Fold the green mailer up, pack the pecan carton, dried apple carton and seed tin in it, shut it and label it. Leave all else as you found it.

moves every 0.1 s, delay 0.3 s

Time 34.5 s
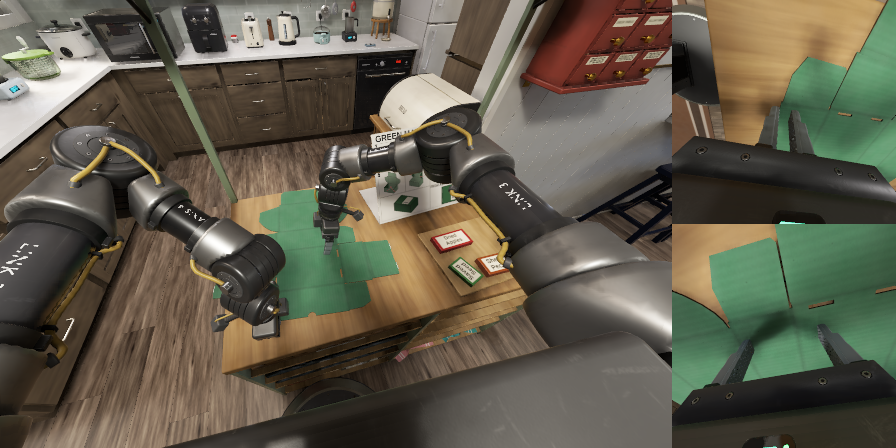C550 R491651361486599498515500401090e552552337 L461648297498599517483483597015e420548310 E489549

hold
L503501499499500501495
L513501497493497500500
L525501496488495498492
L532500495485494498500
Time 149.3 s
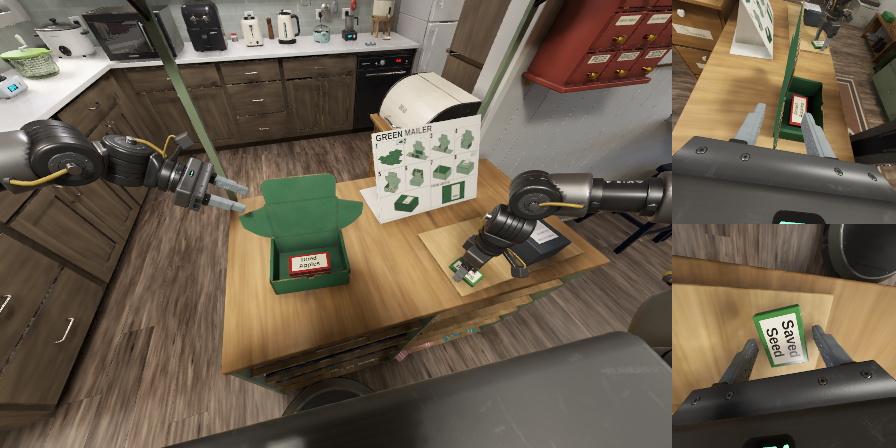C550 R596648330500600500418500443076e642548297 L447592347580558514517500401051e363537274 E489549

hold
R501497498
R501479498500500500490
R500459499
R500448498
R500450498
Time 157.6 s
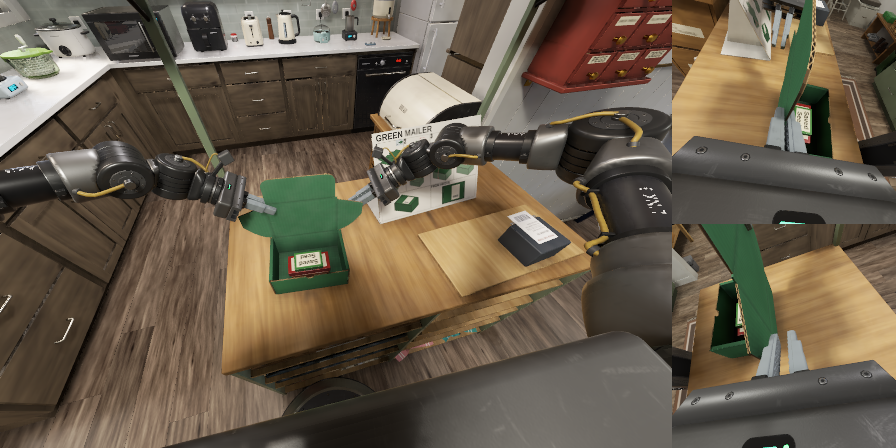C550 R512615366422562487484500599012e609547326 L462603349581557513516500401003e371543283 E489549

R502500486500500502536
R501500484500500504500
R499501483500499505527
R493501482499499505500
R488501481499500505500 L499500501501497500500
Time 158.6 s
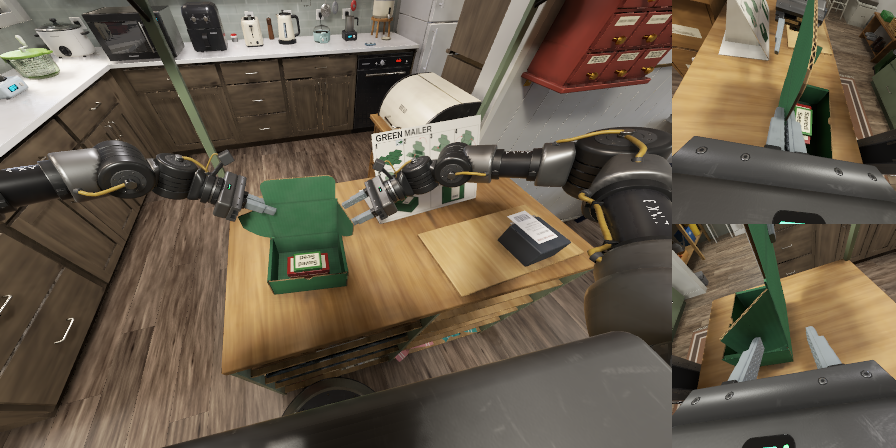C550 R506615355416552486484500599060e615553323 L462603349581557512515500401003e371543284 E489549

R480500496499500505483e478509511
R482500498500501504500e479510510
R484500499500501503490e479510510
R487501501500500501486e480509509
R490501502500500501480e482508508
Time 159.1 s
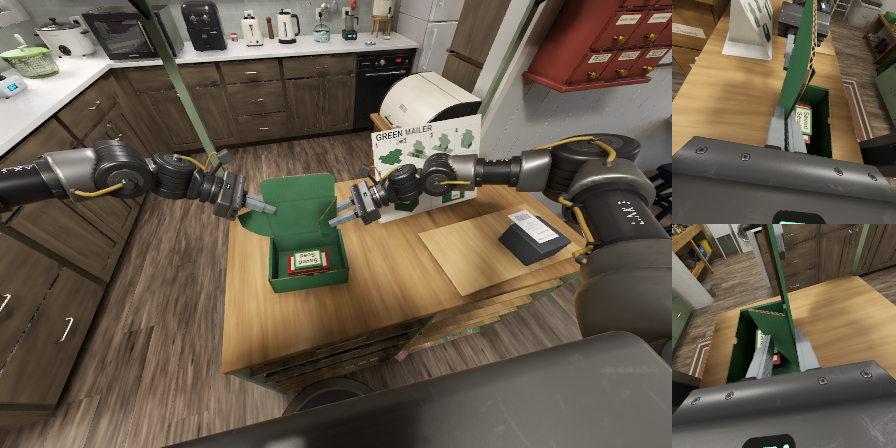C550 R495615352412544485483500599026e609558325 L461603349581557514517500401003e371543283 E489549

R493501501
R494501500500500500500
hold
L505501498500500500523
L505501498
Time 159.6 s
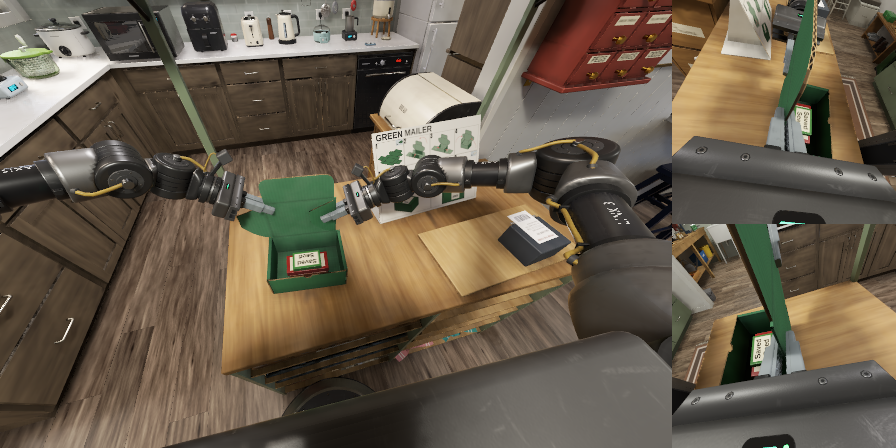C550 R491615353411542485483500599007e605559327 L461603350581557513516500401003e371543283 E489549

L504500498
L500500498500499500500
L495497497
L478486495
L461475495500500500490
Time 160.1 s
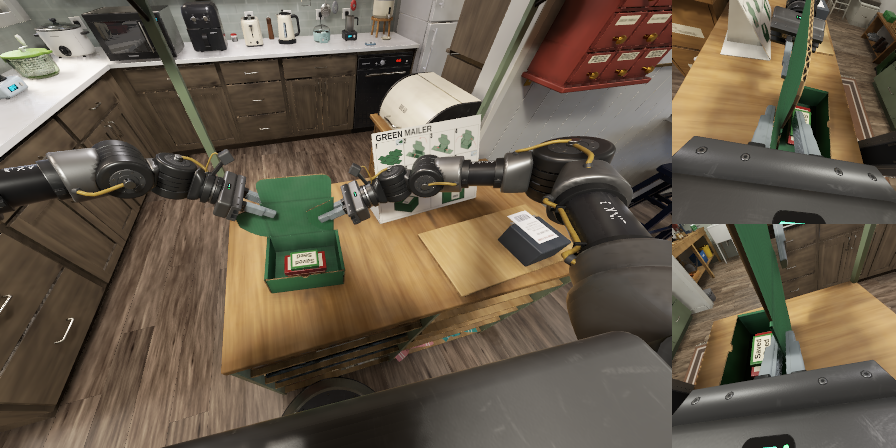C550 R489615353411542485483500599007e604559328 L462603349581557513516500401026e371543283 E489549

L456478507
L461492520500500501488
L478517518500500502500
L493538508500500503500
R501500499 L501549499499500503500
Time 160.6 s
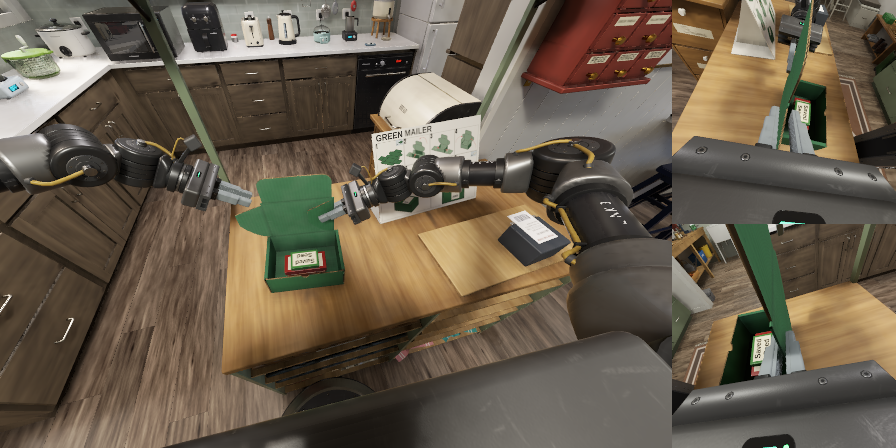C550 R489615354411543485484500599007e604559328 L446595351581557514517500401014e366538277 E489549

L501546497499500503500
L501531497
hold
hold
hold
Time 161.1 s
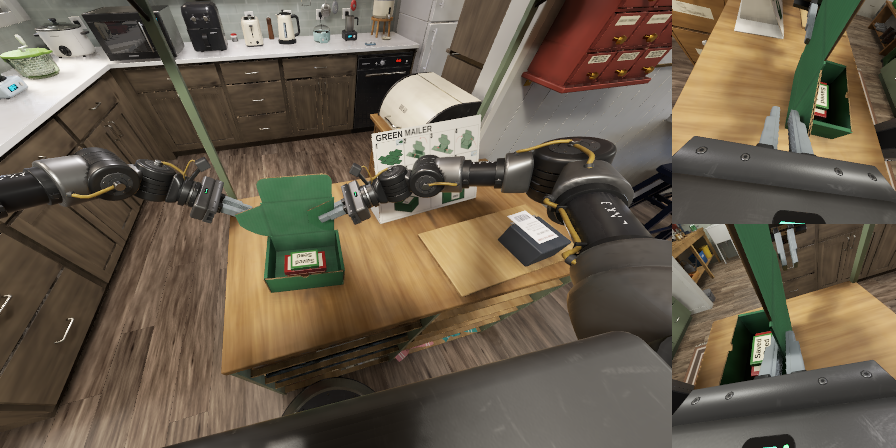C550 R489615353411542485484500599007e605559328 L442614355578561513517499401014e369545281 E489549

hold
hold
L497501495501501500517
L495501491501502499535
L498501488501502497500
L505501486501501495531
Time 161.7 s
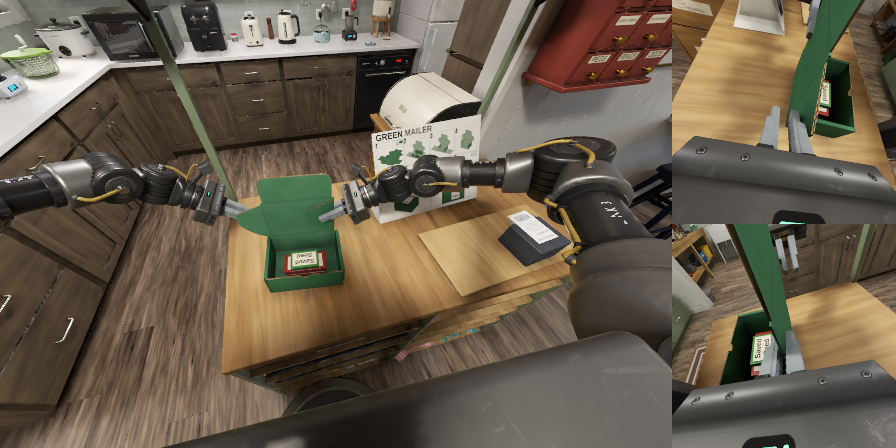C550 R489615353411542485484500599007e604559328 L442615354578561513517500401014e369546281 E489549

L512500485500500494500
L517501485500500494500
L523500487501501494500
L526500490501501495496
L527501494501500495500
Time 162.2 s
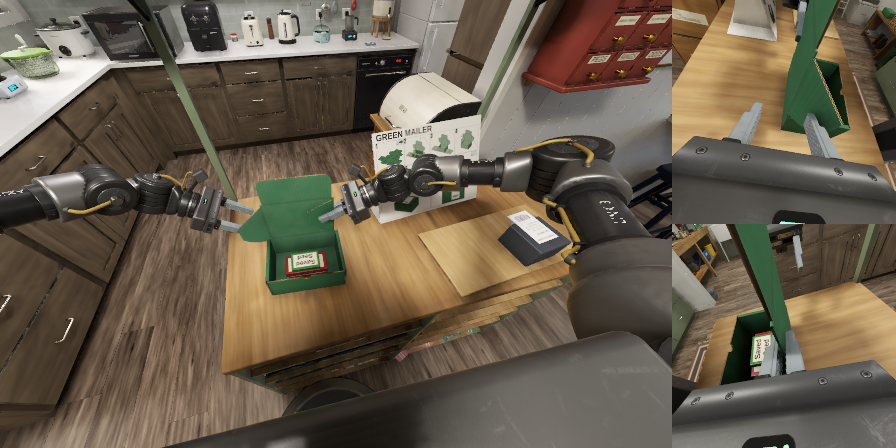C550 R489615353411542483481500598007e604559328 L444615349582555513515500401060e366549278 E489549

L525501497501500495483
L523500500501500495500
L521500502501500495483
L518500504500500496500
L515501504500500497483
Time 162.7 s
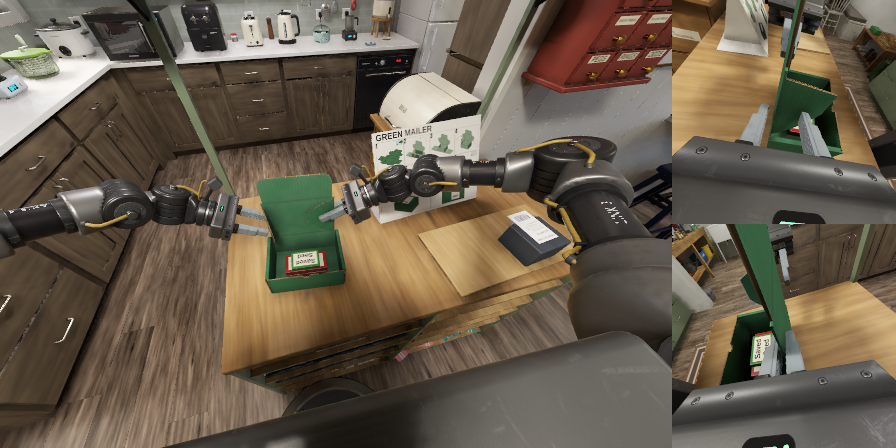C550 R490615353411543485483500599007e604559328 L457615346587547513514501401043e366555278 E489549

L512500505e517504517
L510501504500500500493e516501514
L507500504500500500487
L506500502
L504500501501499500500
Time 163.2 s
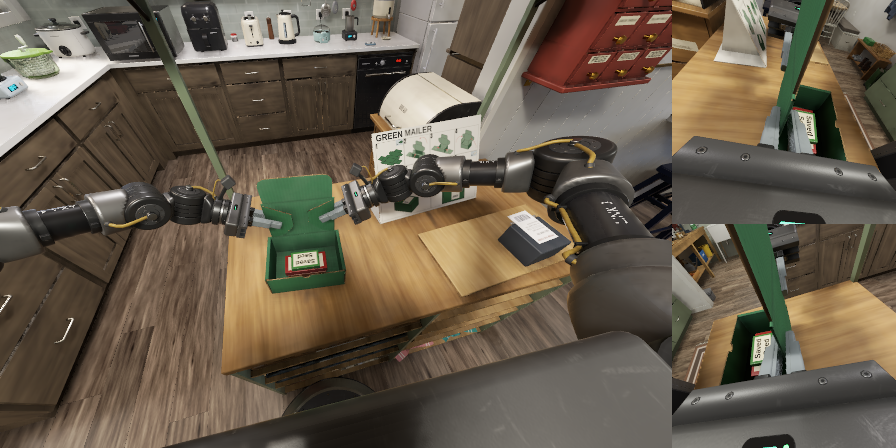C550 R490615353411543485483500599007e605559328 L464615349590542513514500401009e370559283 E489549

L503500499501498500523
L499500495
L494500491500498500540
L483501488500499503527
L475501488500499505500
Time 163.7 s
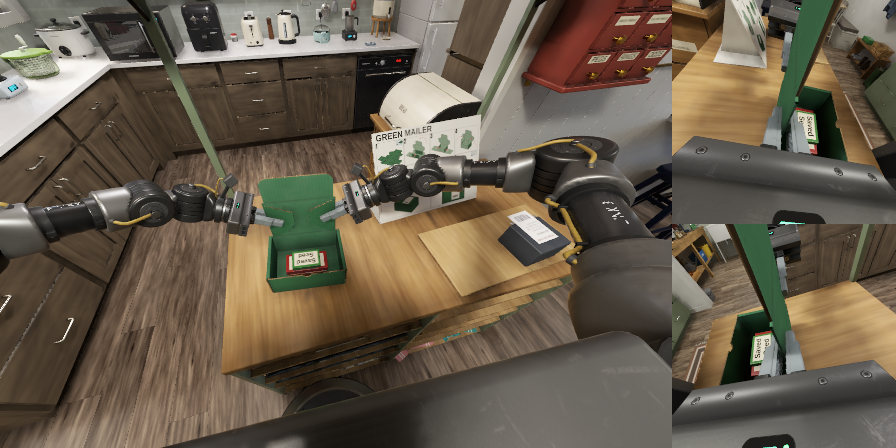C550 R490615354411543485483500599007e605559328 L465615350590542512513500401016e372559284 E489549

L469500491499500507500
L467498497499500507486
L470486515499500505500
L478475530499500504477
L495467531498500512500
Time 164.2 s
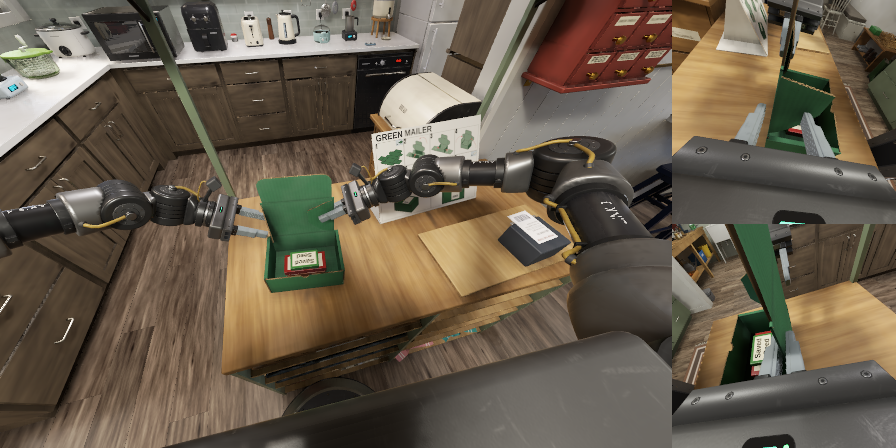C550 R489615353411543485484500599007e604559328 L453615346586549513515501401050e366555278 E489549

L513467522497500523495
L527467511496500532500
L535470504495500536500
L540472501495500533500
L546474502496500527500
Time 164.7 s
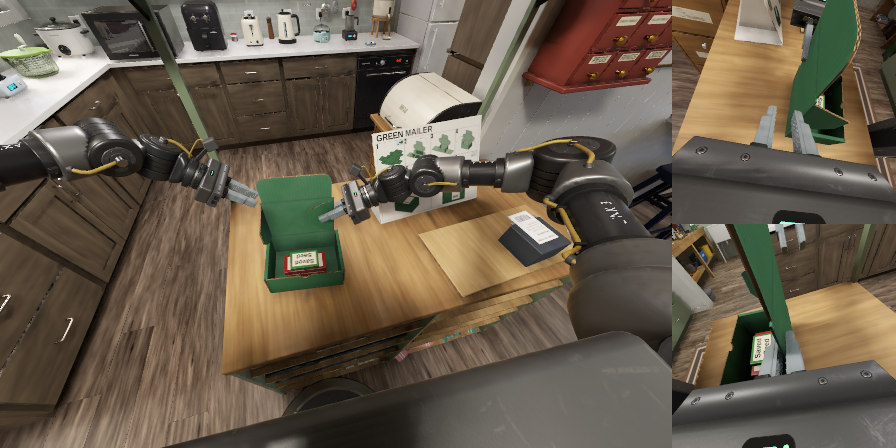C550 R490615353411543485483500599007e605559328 L449601358572569511515500401023e374537284 E489549

L551481503498500516500
L553486503500500507513
L534494493
L514499483500500500528
L502504480
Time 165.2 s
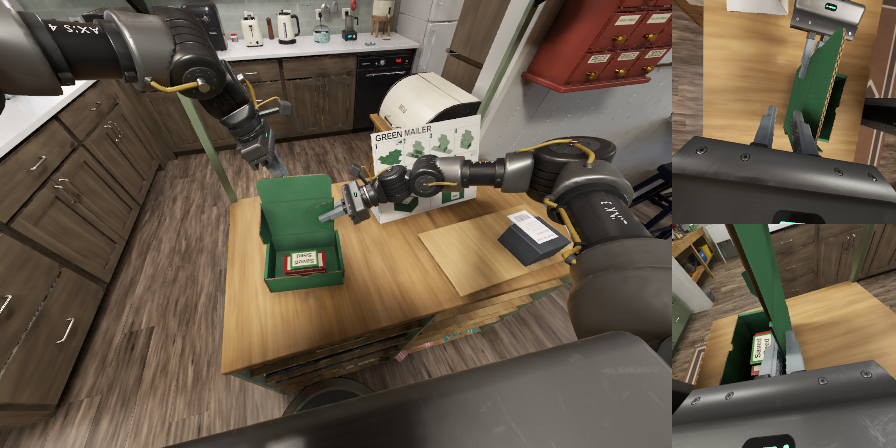C550 R489615353411543485484500599007e604559328 L472587361534594505514500401023e411509297 E489549

L501508481500500500506
L503514481
L504519482
L503524485
L501526489499500499486
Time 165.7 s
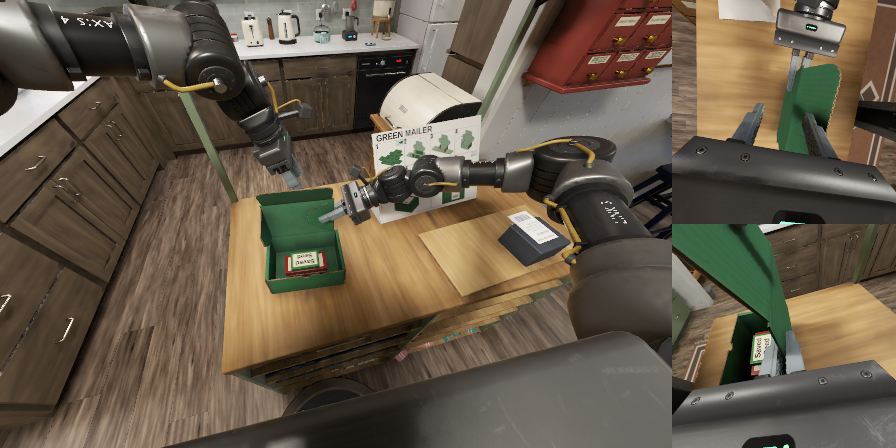C550 R490615353411543484482498598007e605559328 L479587356533594506514502401055e417507297 E489549

L501524491e503517509
L501521491500500500500
L501514493
hold
hold
